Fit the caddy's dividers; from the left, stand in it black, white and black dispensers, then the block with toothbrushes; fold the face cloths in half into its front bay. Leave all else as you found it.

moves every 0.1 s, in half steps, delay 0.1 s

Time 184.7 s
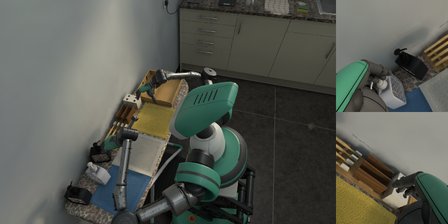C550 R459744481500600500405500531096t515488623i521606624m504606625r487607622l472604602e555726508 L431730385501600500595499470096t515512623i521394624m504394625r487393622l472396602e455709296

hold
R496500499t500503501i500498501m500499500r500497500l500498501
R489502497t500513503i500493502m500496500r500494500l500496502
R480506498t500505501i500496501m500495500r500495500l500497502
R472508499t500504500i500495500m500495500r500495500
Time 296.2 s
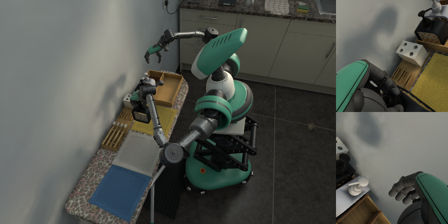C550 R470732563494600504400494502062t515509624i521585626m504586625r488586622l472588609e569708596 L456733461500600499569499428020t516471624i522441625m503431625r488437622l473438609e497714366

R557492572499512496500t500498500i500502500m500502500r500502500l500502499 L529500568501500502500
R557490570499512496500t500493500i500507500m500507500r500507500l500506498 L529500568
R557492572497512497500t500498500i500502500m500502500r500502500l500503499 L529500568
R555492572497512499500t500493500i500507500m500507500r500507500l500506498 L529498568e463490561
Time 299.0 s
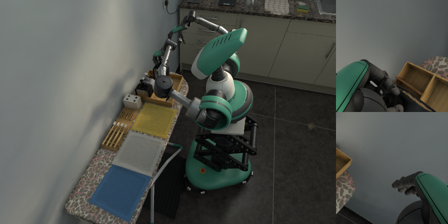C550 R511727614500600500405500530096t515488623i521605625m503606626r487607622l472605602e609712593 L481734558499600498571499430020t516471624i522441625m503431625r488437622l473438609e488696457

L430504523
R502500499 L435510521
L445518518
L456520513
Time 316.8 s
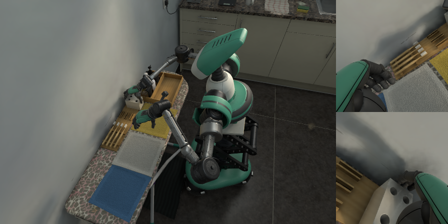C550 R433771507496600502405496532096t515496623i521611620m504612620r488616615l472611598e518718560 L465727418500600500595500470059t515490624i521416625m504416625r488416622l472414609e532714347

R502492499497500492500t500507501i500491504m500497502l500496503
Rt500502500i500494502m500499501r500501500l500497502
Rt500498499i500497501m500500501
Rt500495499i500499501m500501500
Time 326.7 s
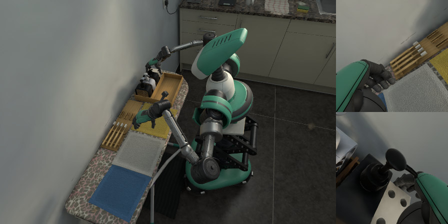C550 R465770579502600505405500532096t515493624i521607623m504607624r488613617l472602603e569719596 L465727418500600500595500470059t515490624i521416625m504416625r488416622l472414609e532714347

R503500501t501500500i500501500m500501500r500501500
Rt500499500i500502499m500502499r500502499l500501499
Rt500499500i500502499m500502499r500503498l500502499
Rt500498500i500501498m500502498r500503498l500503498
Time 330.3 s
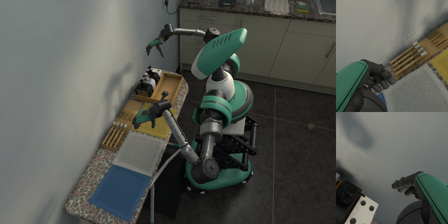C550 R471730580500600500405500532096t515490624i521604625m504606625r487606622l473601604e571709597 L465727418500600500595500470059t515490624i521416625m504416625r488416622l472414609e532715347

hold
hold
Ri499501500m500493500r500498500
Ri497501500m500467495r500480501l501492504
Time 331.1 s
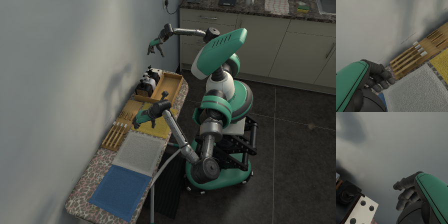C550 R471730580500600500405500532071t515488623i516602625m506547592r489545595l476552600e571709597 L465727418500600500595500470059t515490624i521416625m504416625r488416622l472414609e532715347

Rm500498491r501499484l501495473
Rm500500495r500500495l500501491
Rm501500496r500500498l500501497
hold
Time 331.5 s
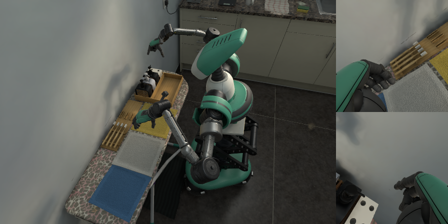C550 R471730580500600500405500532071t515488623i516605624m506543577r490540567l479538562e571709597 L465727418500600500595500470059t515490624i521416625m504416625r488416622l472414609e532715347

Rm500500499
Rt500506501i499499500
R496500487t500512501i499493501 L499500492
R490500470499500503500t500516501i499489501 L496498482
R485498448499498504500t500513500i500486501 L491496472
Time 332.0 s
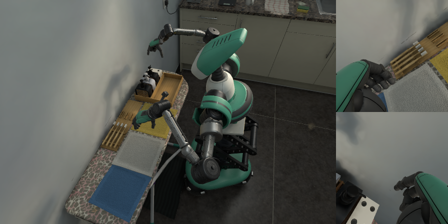C550 R470731578500600500405500532060t515497624i515600625m506543574r490540566l479539560e571709597 L465727417500600500595500470059t515490624i521416625m504416625r488416622l472414609e533715347

R479498431500498506500t500513500i500487500 L488496464
R473498418498498507500t500514500i500487500 L488496458
R470498411498500507500t500516500i500488500 L487496454
R470498409498500507500t500513500i500487500 L484496451
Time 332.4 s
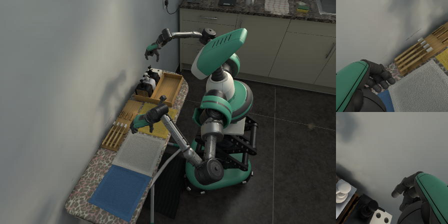C550 R464730561495600499405495531031t515517624i515582625m506543574r490540566l479539560e561708595 L462726408500600501595500470059t515490624i521416625m504416625r488416622l472414609e538716346

R472498408499498509500t500509500i500488500 L484496451
R472498408499498509500t500507500i500488500e443486475 L486496452
R472498408499500509500t501500500i501497500 L486496452
R470498409499500509500t500498500i500499500 L486496452
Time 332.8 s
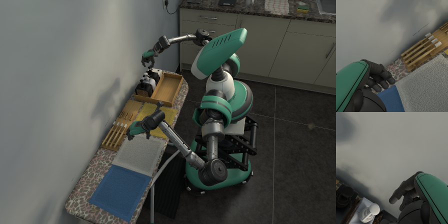C550 R458730542489599498405490531015t515526624i515569625m506543574r490540566l479539560e549706589 L458725398500600501595500470059t515490624i521416625m504416625r488416622l472414609e541717346

R470500411498498507500t500502500i500497500 L484496453
R470502411498498507500t500505499i500494499m500500499r500500499l500500499 L485496454
R472506410499498509500t500501500i500499500m501500500r500501500l501500500 L486496458
R473514412499500509500t500501500i500499500m500500501 L491496465
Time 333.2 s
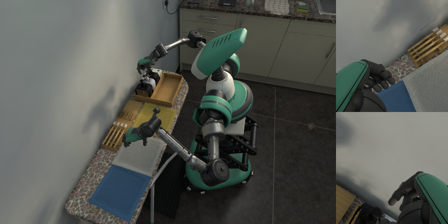C550 R452730525484599497406486530012t515528624i515566625m506543574r490540566l478539559e539705583 L456725390500600501595500470059t515490624i521416625m504416625r488416622l472414609e543717346

R474520414499500509500t500504499i500495499m500500499r500500499l500500499 L493496473
R474528416499498509500t500499500i499500500m499500500r500499500l500499500 L497498484
R475534418499498509500t500504499i500496499m500500499r500500499l500500499
R476540420499500509500t500498501i500502501m500500501r500500501l500500501
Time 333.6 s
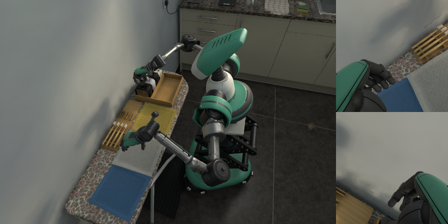C550 R446735507479598497406481529010t515529624i515565625m506543574r490540566l479539559e528706573 L454724385500600501595500470059t515490624i521416625m504416625r488416622l472414609e543717346

R476542420499500509500t500502500i500498500l500501500
R476546420499498509500t501506499i501494499m500500498r500501498l500500498
R476546420497498509500t500499500i500501500m500501500r499500500l501500500
R476548420496498508500r500500501l500500501
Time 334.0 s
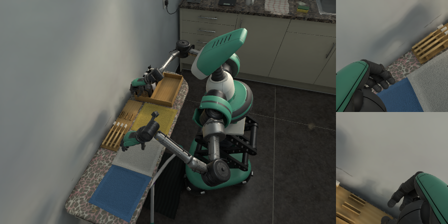C550 R440745488473596496408475529005t516532623i516561625m506543573r490541565l479539558e517710558 L454724385500600500595500470059t515490624i521416625m504416625r488416622l472414609e543717346

R476546422499500509500i499504501m500500502
R476546420499500509500
R476546420499498509500
R474548422499498509500
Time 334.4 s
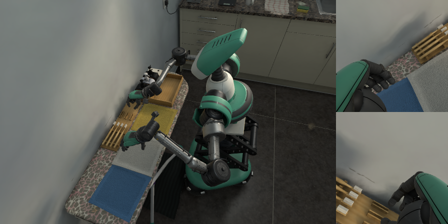C550 R435754473468595495409471529011t515528624i515565626m506543575r490540566l478539560e512714547 L454724385500600500595500470059t515490624i521416625m504416625r488416622l472414609e543717346

R474550427499500509500
R474550433498500507500
R475546439
R478540453499500503500
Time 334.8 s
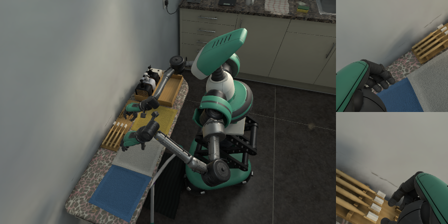C550 R429764458464593494410467528011t515528624i515565626m506543575r490540566l478539560e509719531 L454724385500600500595500470059t515490624i521416625m504416625r488416622l472414609e543717346

R480536471499500503500 L500498500
R487522487
R495508497
hold
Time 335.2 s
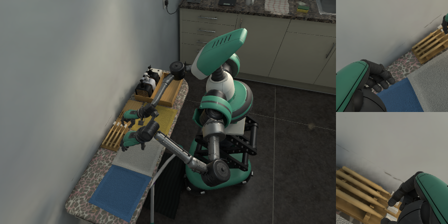C550 R425771452463593493410466528011t515528624i515565626m506543575r490540566l478539560e509723522 L454724385500600500595500470059t515490624i521416625m504416625r488416622l472414609e543717346

hold
R497504499
R493510498
R491516499 L500500500
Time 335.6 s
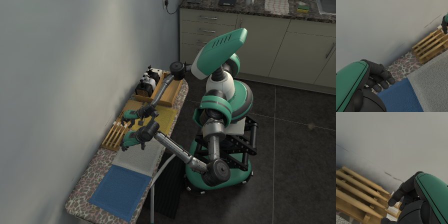C550 R425771452463593493410466529011t515528624i515565626m506543575r490540566l478539560e509723522 L454724385500600500595500470059t515490624i521416625m504416625r488416622l472414609e543717346

R489518497
R488520496
R489522497
R489524499
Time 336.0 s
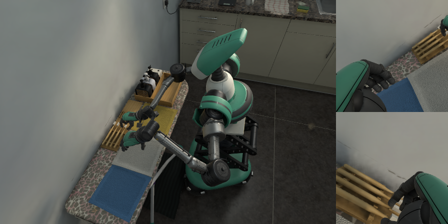C550 R422776452463593493410466528011t515528624i515565626m506543575r490540566l478539560e510725518 L454724385500600500595500470059t515490624i521416625m504416625r488416622l472414609e543717346

R491522499
R495518497
R497514499
hold
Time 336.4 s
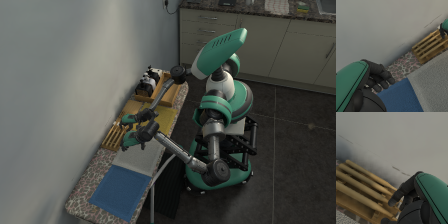C550 R421780452463593493410466529011t515528624i515565626m506543575r490540566l478539560e510727516 L454724385500600500595500470059t515490624i521416625m504416625r488416622l472414609e543717346

hold
hold
Rt500505500i500495500
hold
Ri501494500
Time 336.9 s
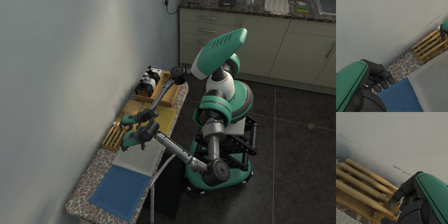C550 R421780452463593493410466528007t515531624i515562626m506543575r490540566l478539560e510727516 L454724385500600500595500470059t515490624i521416625m504416625r488416622l472414609e543717346

Rt500504500i501494500
Ri501494500
Rt500503500i501494500
Rt500504500i501494499
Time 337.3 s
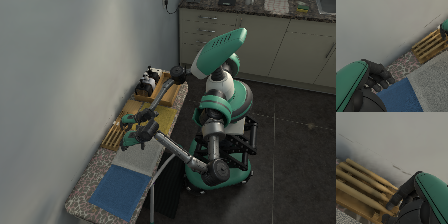C550 R421780452463593493410466528000t515535624i516556626m506543575r490540566l478539560e510727516 L454724385500600500595500470059t515490624i521416625m504416625r488416622l472414609e543717346

hold
Rt500504500
Rt500504500i500499500
Rt500504500
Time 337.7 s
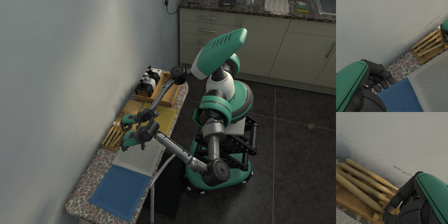C550 R421780452463593493410466528000t515538624i517552625m506543575r490540566l478539560e510727516 L454724385500600500595500470059t515490624i521416625m504416625r488416622l472414609e543717346

hold
Rt500505498i500494498m500500499r500500499l501500499
Rt501510496i502489496m500500497r500500497l501500497
Rt501511496i502489496
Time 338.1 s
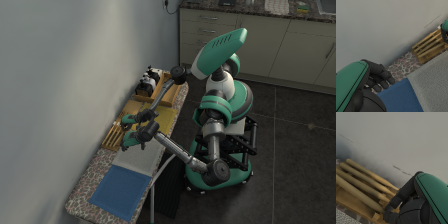C550 R421780452463593493410466528000t515540624i517551625m506543573r490540565l479539559e510727516 L454724385500600500595500470059t515490624i521416625m504416625r488416622l472414609e543717346

Rt501510497m500500497r500500497
Rt501510497i501489496m500500497r500500497l500500498
Rt501508497i501492497r500500498
Rt501500499i500500499m500500501r500500501l500500501
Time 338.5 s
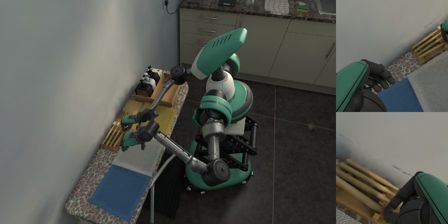C550 R421780452463593493410466528000t515541624i517551625m506543570r490540562l479539556e510727516 L454724385500600500595500470059t515490624i521416625m504416625r488416622l472414609e543717346

Rt501492500i499510500m500500504r500501503
Rt500489500i498513500m500500505r500501503l500499503
Rm500500503r500500502l500500502
Rr500500502l500500502
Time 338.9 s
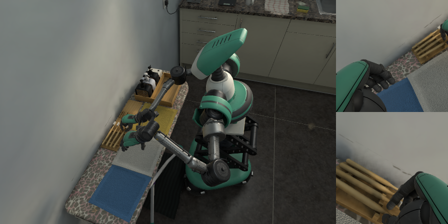C550 R421780452463593493410466528007t515531624i515562625m506543574r490541565l479539559e510727516 L454724385500600500595500470059t515490624i521416625m504416625r488416622l472414609e543717346

hold
Ri500501500
hold
hold
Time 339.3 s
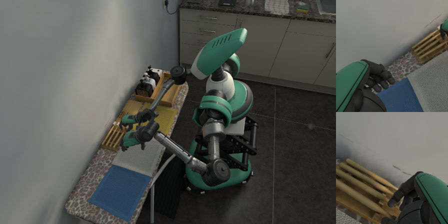C550 R421780452463593493410466528009t515529624i515564625m506543574r490541566l479539560e510727516 L454724385500600500595500470059t515490624i521416625m504416625r488416622l472414609e543717346

hold
hold
hold
hold
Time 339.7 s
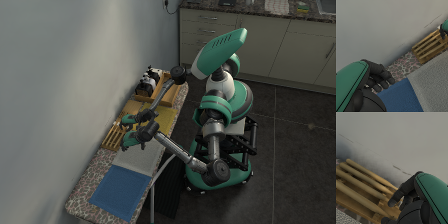C550 R421780452463593493410466528009t515529624i515564625m506543574r490541566l479539560e510727516 L454724385500600500595500470059t515490624i521416625m504416625r488416622l472414609e543717346

R504502501
R508504499
R508506499
R504508501
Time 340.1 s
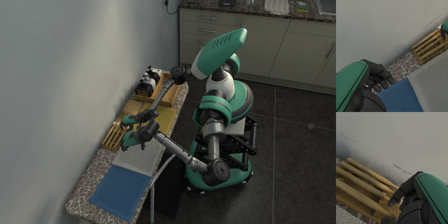C550 R422781451463593493410466528009t515529624i515564625m506543574r490541566l479539560e510728517 L454724385500600500595500470059t515490624i521416625m504416625r488416622l472414609e543717346

hold
R500502500
hold
hold
Rt500502500i500498500
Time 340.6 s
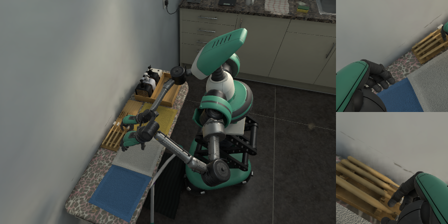C550 R422782451463593493410466528009t515529624i515564625m506543574r490541566l479539560e510728516 L454724385500600500595500470059t515490624i521416625m504416625r488416622l472414609e543717346

Rt500504500i500496500
hold
Rt500504500i500496500
Rt500503500i500496500
Rt500503500i500496500
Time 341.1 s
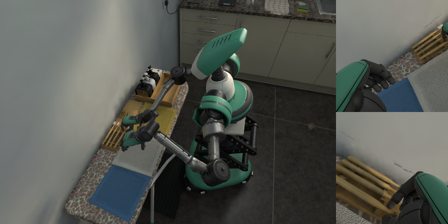C550 R422782451463593493410466528003t515534624i516559625m506543574r490541566l479539560e510728516 L454724385500600500595500470059t515490624i521416625m504416625r488416622l472414609e543717346

Rt500503500i501495500
Rt500503500i501495500
Rt500504501i500500499
Rt500501500i500497499
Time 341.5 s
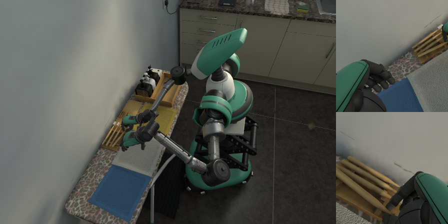C550 R422782451463593493410466529000t515536624i516556626m506543574r490541566l479539560e510728516 L454724385500600500595500470059t515490624i521416625m504416625r488416622l472414609e543717346

Rt500505498i501492497m500500498r500500498l500500499
Rt501508496i502488496m500500497r500500497l501500497
Rm500500497
Rt501509497m500500497r500500497l501501497
